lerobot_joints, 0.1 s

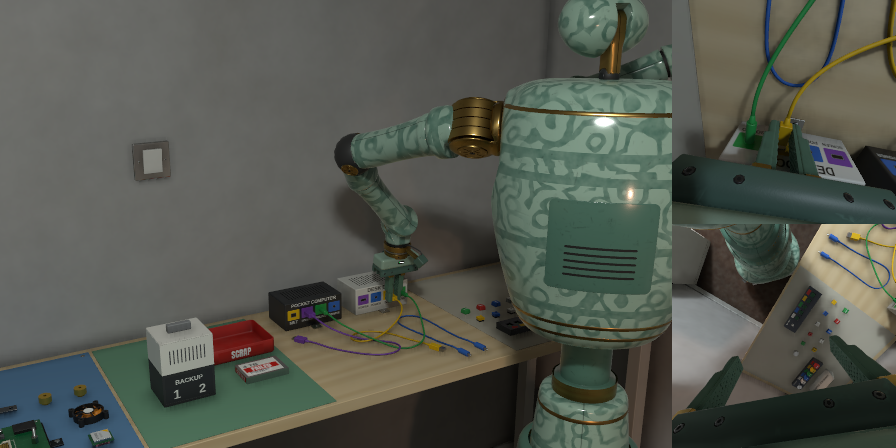R joints 119 1 -109 102 136 -81 115, 343 55 366, 0 0 -100, 0 100 0, 110. L joints 60 67 -103 86 80 -51 91, 373 471 44, 9 9 -99, -70 72 0, 14. Torso joints 425. Base. Camera -1538 72 812, 92 27 -28, 27 -96 -1
{"right_j1.pos": 119.0, "right_j2.pos": 0.6, "right_j3.pos": -109.0, "right_j4.pos": 101.8, "right_j5.pos": 135.8, "right_j6.pos": -80.6, "right_j7.pos": 115.5, "right_grip.pos": 100, "left_j1.pos": 59.8, "left_j2.pos": 66.7, "left_j3.pos": -103.2, "left_j4.pos": 85.9, "left_j5.pos": 79.9, "left_j6.pos": -50.8, "left_j7.pos": 90.9, "left_grip.pos": 13, "t1.pos": 424.8, "forward.pos": 0.0, "left.pos": 0.0, "turn_left.pos": 0.0}

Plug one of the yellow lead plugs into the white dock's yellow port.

{"right_j1.pos": 118.8, "right_j2.pos": 0.4, "right_j3.pos": -109.1, "right_j4.pos": 101.3, "right_j5.pos": 136.0, "right_j6.pos": -80.8, "right_j7.pos": 115.2, "right_grip.pos": 100, "left_j1.pos": 59.7, "left_j2.pos": 66.2, "left_j3.pos": -102.9, "left_j4.pos": 84.3, "left_j5.pos": 78.7, "left_j6.pos": -50.2, "left_j7.pos": 91.1, "left_grip.pos": 0, "t1.pos": 424.8, "forward.pos": 0.0, "left.pos": 0.0, "turn_left.pos": 0.0}
